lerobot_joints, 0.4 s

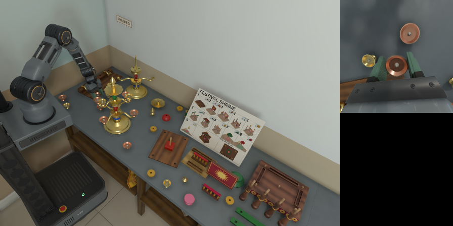R joints -24 51 108 -42 33 -39, 454 99 830, 6 -37 -93, -98 -17 0, 48. Torso joints 575. Base. Camera -99 -1030 1879, 55 46 -70, 71 -70 9
{"j1.pos": -23.6, "j2.pos": 51.2, "j3.pos": 108.5, "j4.pos": -41.7, "j5.pos": 32.8, "j6.pos": -38.5, "grip.pos": 51, "t1.pos": 575.4, "forward.pos": 0.0, "left.pos": 0.0, "turn_left.pos": 0.0}

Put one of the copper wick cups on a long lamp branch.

{"j1.pos": -21.6, "j2.pos": 45.1, "j3.pos": 101.3, "j4.pos": -35.1, "j5.pos": 40.0, "j6.pos": -59.3, "grip.pos": 47, "t1.pos": 575.4, "forward.pos": 0.0, "left.pos": 0.0, "turn_left.pos": 0.0}
